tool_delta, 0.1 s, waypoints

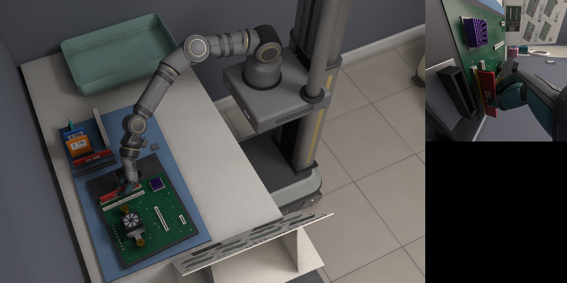R -319 1338 772, -59 74 -31, 47 0 -89, 2, tips 12 33 105, 19 47 105, 4 47 106. Base. Camera 1398, -2 81 58, 100 2 0

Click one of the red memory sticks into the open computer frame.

R501501502500500500498t508544468i496478488m499477484 B500500500
